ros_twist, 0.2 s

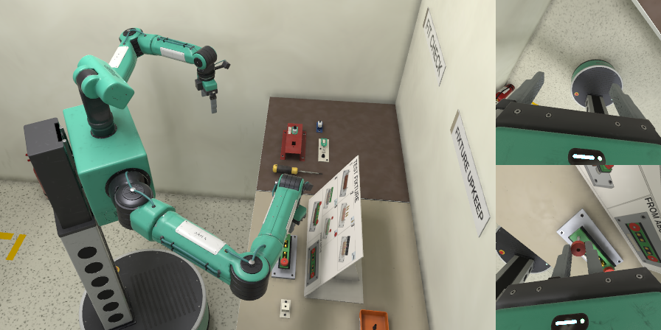R 543 -319 98, -1 0 -100, 50 -87 0, 23. L 484 291 228, 0 0 -100, 0 -100 0, 110. Base. Camera 41 -1209 1437, 26 65 -71, 92 -39 -2

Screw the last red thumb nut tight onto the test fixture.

right_twist: {linear: {x: 0.005, y: 0.000, z: -0.025}, angular: {x: 0.00, y: 0.00, z: 0.00}}
right_gripper: {position: 0.013}
left_twist: {linear: {x: 0.000, y: 0.000, z: 0.000}, angular: {x: 0.00, y: 0.00, z: 0.00}}
left_gripper: {position: 0.110}
cmd_vel: {linear: {x: 0.000, y: 0.000}, angular: {z: 0.00}}
